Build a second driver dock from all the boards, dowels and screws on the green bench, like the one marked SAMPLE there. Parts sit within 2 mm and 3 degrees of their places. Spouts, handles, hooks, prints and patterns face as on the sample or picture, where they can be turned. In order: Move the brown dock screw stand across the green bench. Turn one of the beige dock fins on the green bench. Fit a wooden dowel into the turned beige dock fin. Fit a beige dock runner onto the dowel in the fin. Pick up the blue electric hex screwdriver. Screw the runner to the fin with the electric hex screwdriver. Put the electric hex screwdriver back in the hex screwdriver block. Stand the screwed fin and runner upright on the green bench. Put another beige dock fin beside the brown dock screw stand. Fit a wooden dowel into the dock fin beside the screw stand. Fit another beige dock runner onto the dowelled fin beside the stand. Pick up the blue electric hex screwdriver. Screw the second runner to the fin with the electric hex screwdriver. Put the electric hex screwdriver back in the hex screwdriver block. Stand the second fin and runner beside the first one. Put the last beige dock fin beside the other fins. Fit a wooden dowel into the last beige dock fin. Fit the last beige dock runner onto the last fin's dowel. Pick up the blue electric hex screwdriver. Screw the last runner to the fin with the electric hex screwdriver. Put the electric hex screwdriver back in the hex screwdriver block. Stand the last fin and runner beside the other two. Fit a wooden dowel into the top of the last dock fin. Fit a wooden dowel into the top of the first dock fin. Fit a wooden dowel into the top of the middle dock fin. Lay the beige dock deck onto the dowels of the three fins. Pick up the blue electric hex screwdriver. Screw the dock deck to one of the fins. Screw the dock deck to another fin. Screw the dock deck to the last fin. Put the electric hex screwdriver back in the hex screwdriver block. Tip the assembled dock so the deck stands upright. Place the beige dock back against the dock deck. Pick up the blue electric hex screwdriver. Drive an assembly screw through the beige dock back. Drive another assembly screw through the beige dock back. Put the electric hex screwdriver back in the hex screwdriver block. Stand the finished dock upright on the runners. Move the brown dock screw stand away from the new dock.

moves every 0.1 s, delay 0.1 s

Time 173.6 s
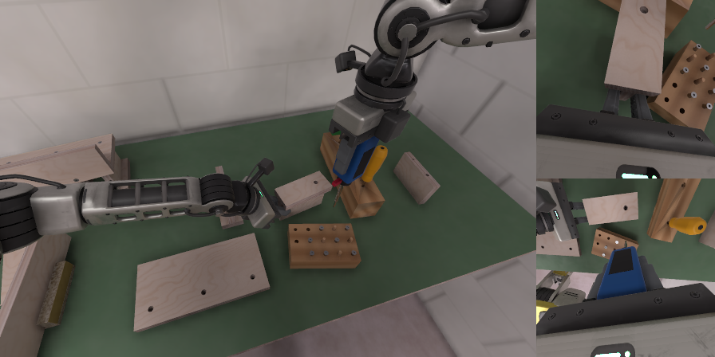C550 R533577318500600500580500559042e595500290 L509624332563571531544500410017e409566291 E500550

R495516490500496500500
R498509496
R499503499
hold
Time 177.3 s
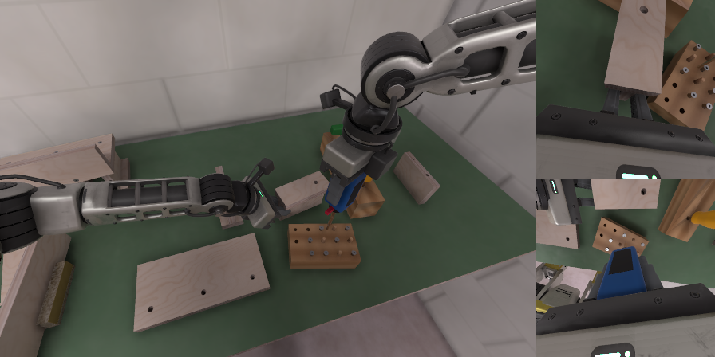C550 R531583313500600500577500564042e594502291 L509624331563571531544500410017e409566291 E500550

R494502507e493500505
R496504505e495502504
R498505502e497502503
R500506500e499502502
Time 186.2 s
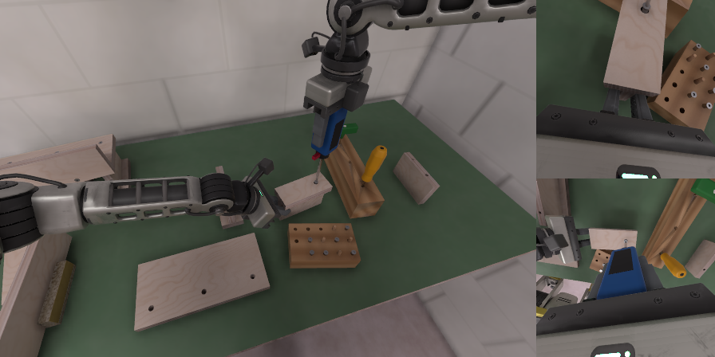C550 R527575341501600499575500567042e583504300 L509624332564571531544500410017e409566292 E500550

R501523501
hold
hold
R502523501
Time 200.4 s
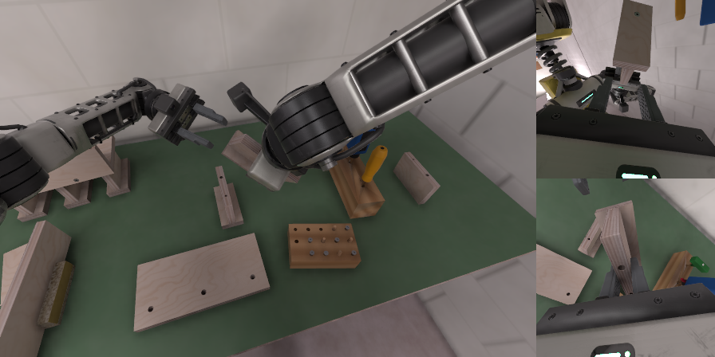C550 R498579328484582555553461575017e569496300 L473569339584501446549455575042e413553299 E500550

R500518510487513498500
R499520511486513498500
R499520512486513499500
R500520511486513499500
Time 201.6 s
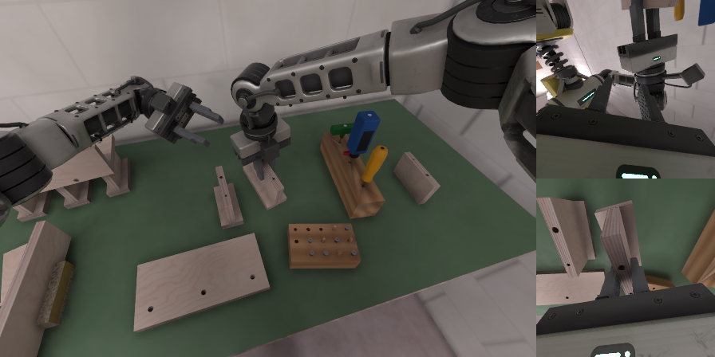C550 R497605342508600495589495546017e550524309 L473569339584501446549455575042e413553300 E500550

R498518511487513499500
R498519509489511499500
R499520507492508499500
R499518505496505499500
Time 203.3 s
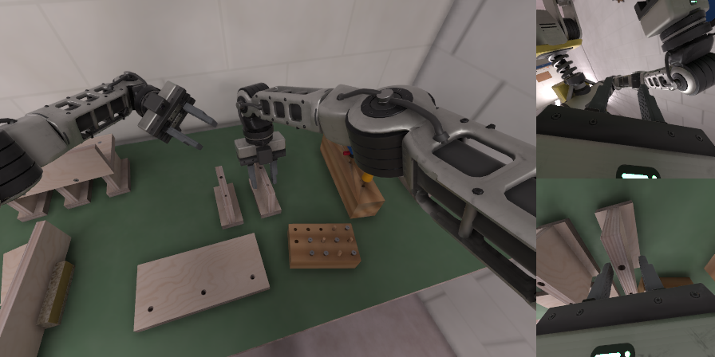C550 R496618346508597475595500530042e534541305 L467571338582514444554449566042e409549299 E500550

R503477500 L476510496517505509500
R508469500501500500500 L476509496517504509500
R520467498503500501500 L475510496517504509500
R533468495505500502500 L475510497517505509500
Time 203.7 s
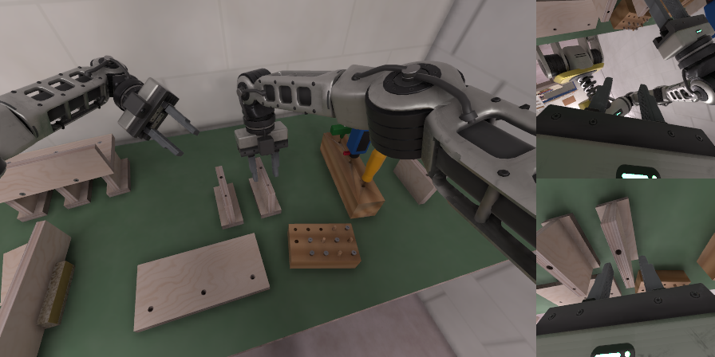C550 R498607346508597476595500531042e545531309 L457575336574539446566442548042e401544295 E500550

R543470494506500502500e561462500 L476509497517505509500
R547471493506500502500 L476509497517504509500
R548471492506500502500 L475509498517504509500
R548471492506499502500 L475509498517505509500
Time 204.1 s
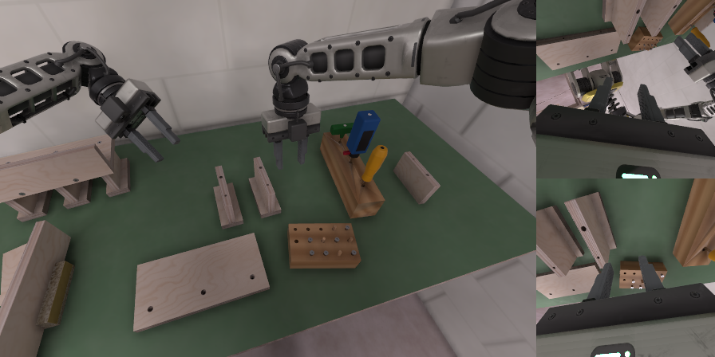C550 R517594343505599486595500530042e570516306 L446579335564561454576442529042e393540290 E500550

R548471493506499502500 L476509498517505509500
R548471493506499502500 L475508499517504509500
R548471493506500502500 L477507499515504508500
R548472493506500502500 L480506499513504507500
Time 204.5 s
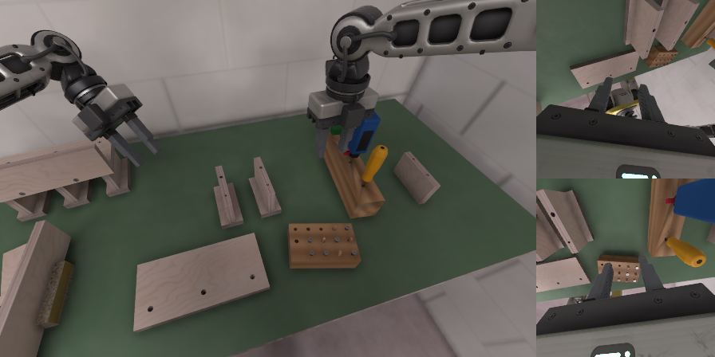C550 R537581340501600496595500531042e592508295 L436583334552579467585447509042e385537282 E500550

R548472493506499502500 L486505499510503506500
R548471493506499502500e539494462 L491503500506501504500
R548471494506500502500e535496461 L496501500503500501500
R546473494506500502500e530500463 L499500500501500500500
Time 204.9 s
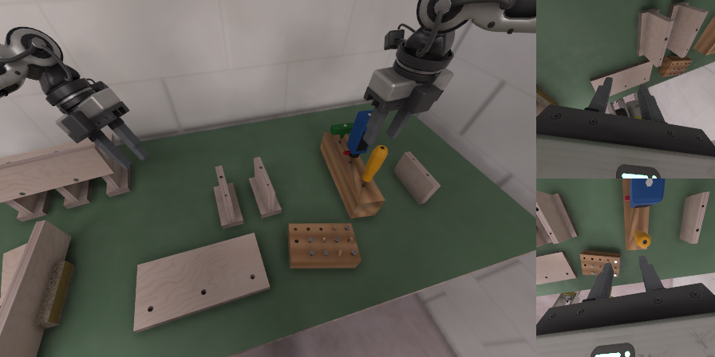C550 R557569337498600505595500532042e609506280 L430585334546586476588453500042e382536279 E500550

R536479495505500501500
R524486497503500501500
R511493499501500500500
hold
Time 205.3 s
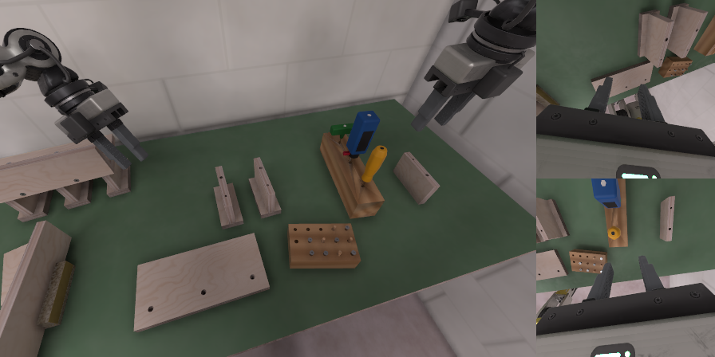C550 R571561336495599512595501532042e616508270 L430585334546586476588453500042e382536279 E500550

hold
hold
R500500500 B500500499
B499500490
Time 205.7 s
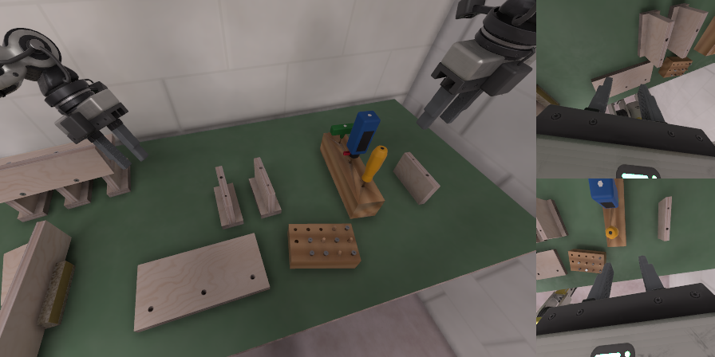C550 R571561335496599512595500532042e616507271 L430585334546586476588453500042e382536279 E500550

B496500475
R501500499 L501500500 B494500457
L502500500 B492500444
R502500499 B491501435
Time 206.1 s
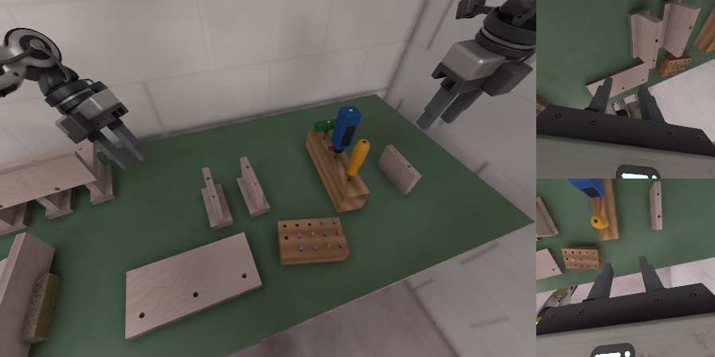C550 R571561335496599512595500532042e616507270 L430585334546586476588453500042e382536279 E500550

B490501433
B491501437
B492500447
R499500501 B495500461
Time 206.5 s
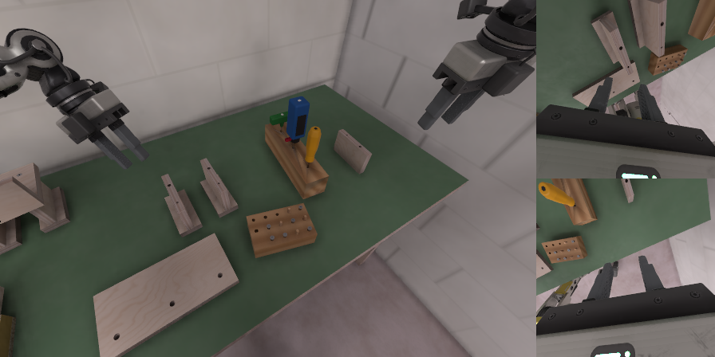C550 R572561335496599512595500532042e616508270 L430585334546586476588453500042e382537279 E500550

L499500500 B497500478
hold
R498500501 L498500500
hold
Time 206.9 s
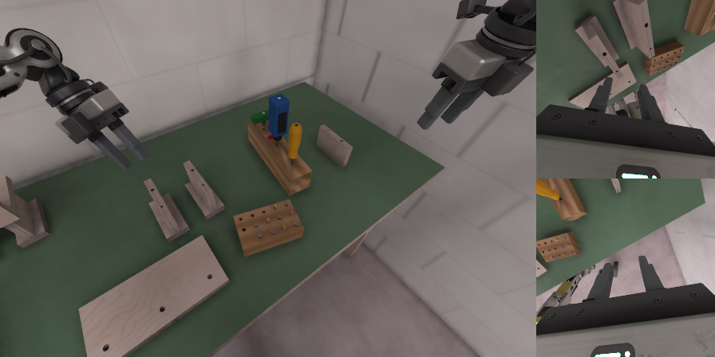C550 R571561335496599512595500532042e616507270 L430585334546586476588453500042e382536279 E500550

hold
hold
R498504505501499500500
R495510512502499501500
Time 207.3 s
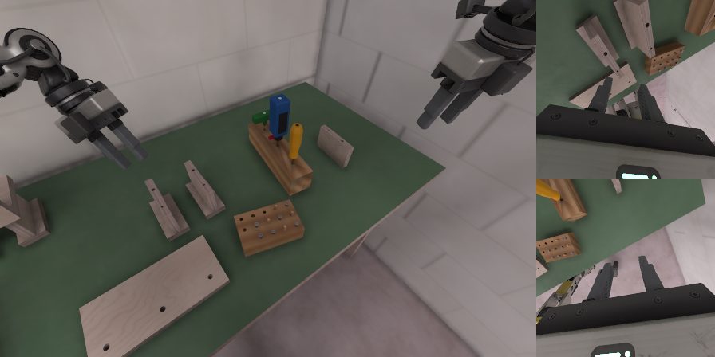C550 R571562336496599512595500532042e616508271 L430585334546586476588453500042e382536279 E500550

R492520522504498502500
R489527532506496503500
R485533538507495503500
R484536542508495504500
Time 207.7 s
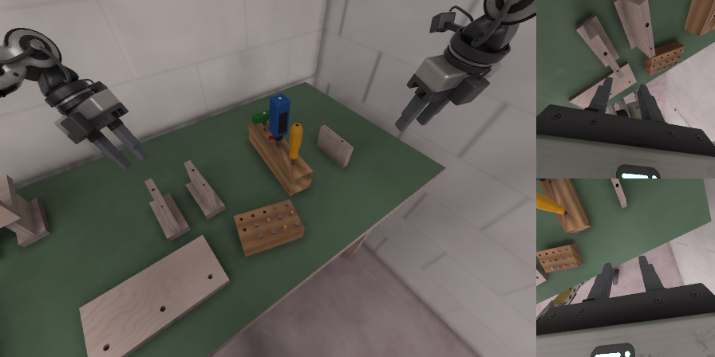C550 R566572348492598519593501537042e612511279 L430585334546586476588453500042e382536279 E500550

R484537543508495504500
R484536543509496504500
R483536543509496504500e479518524
R483536544509495504500
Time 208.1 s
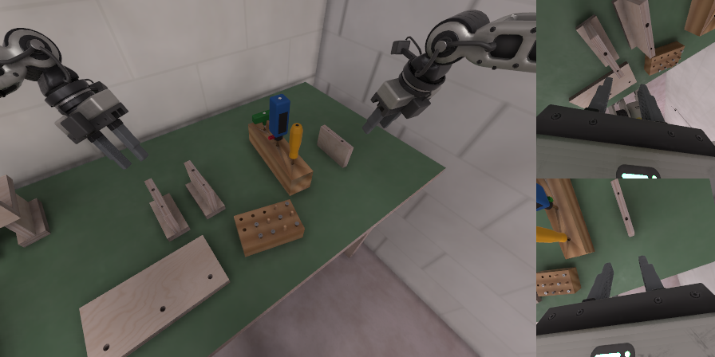C550 R559588366484594529590502543042e603519290 L430585334546586476588453500042e382536279 E500550

R483537544509495504500
R484536543509495504500
R485534540508496503500
R486530536507496503500
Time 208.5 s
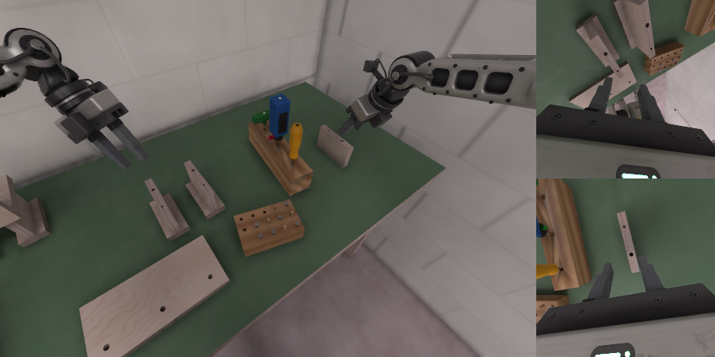C550 R553603384477590538587501550042e591532299 L430585334546586476588453500042e382536279 E500550

R490522527506497502500
R494514517504498501500
R497505509
R499501503501500501500
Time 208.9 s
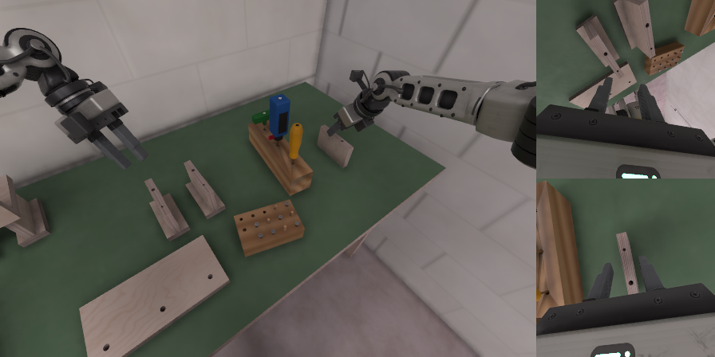C550 R549610392474587542585500553042e582540303 L430585334546586476588453500042e382536279 E500550

hold
hold
R500504500
R501508500
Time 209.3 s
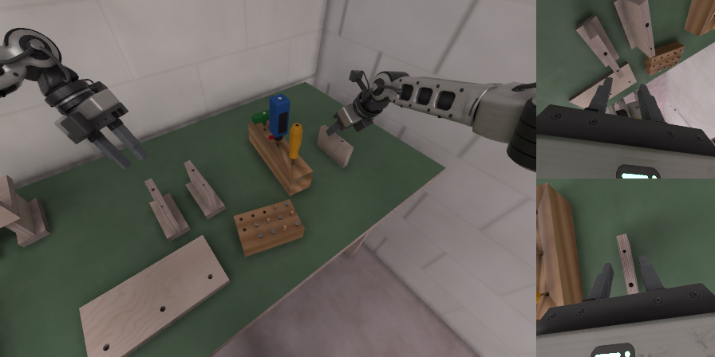C550 R550611392474587543585500552042e582540303 L430585334546586476588453500042e382536279 E500550

R501515499
R501520499
R500521499
R500519499
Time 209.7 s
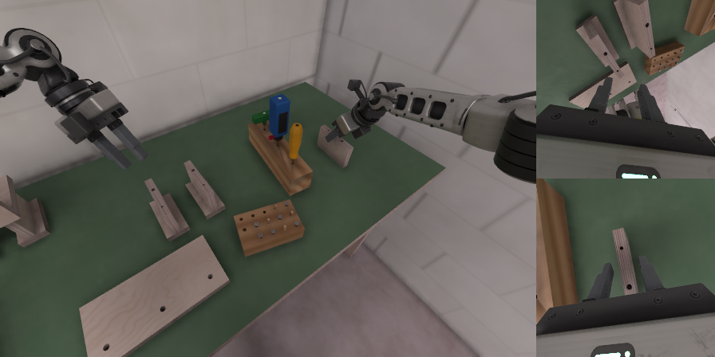C550 R550618392473587542585500552042e580545303 L430585334546586476588453500042e382536279 E500550

R501513500
R501507500
R500503500
hold
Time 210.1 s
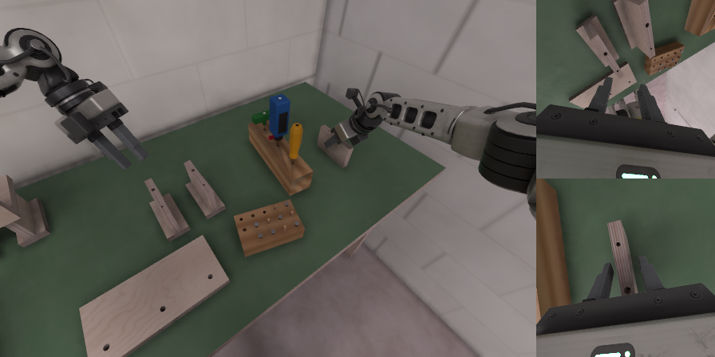C550 R550622392473587543585500552042e578547303 L430585334546586476588453500042e382536279 E500550

hold
hold
R500500500500500499460
R500500500500500499460
R500500500500500500469
